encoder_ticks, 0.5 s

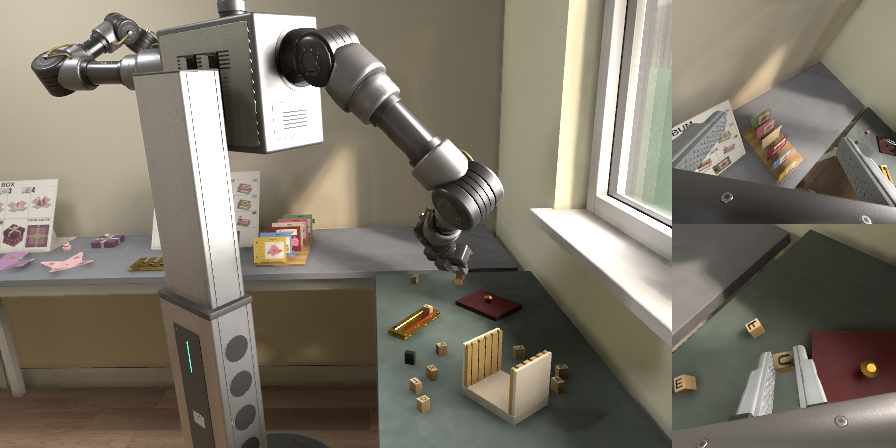R joints 11 49 -63 100 17 -42 -120, 470 -334 844, 70 2 -71, 2 -100 0, 20. L joints 92 124 -56 129 -62 30 -74, 297 534 1374, 74 -29 -60, -24 -96 16, 110. Torso joints 921. Base. Camera -686 -957 1370, 70 65 -28, 67 -74 -5
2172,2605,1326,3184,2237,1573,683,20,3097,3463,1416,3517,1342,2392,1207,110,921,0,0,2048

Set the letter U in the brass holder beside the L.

1967,2626,1260,3318,2587,1602,457,0,3096,3462,1416,3517,1342,2391,1207,110,922,0,0,2048
